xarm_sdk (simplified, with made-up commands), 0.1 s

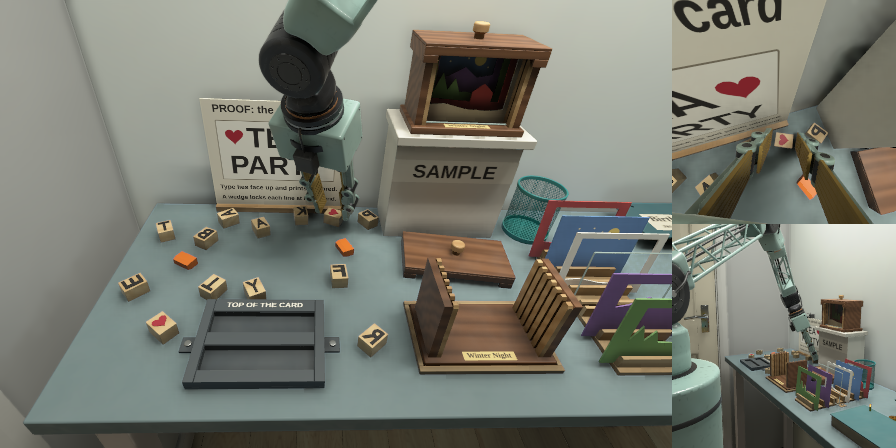R 579 -822 48, -17 -36 -92, -91 42 0, 47. Camera 618 -189 471, -6 -80 -60, -100 4 5
arm.set_servo_cartesian([579.4, -822.3, 48.0, 179.8, -23.6, -114.6])
arm.set_gripper_position(225)

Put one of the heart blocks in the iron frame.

arm.set_servo_cartesian([579.3, -822.8, 45.6, 180.0, -23.6, -114.5])
arm.set_gripper_position(224)
